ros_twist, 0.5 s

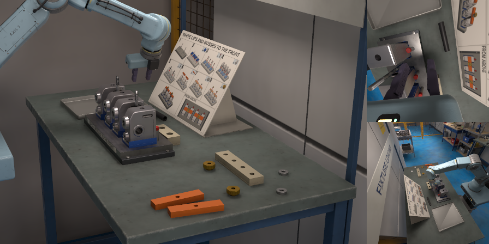R 652 -8 167, -1 40 -91, 100 2 0, 38. Base. Camera -64 -1854 707, 40 86 -33, 91 -42 0

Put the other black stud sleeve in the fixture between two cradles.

twist: {linear: {x: 0.108, y: 0.023, z: -0.155}, angular: {x: 0.24, y: 0.00, z: 0.03}}
gripper: {position: 0.038}
cmd_vel: {linear: {x: 0.000, y: 0.000}, angular: {z: 0.000}}
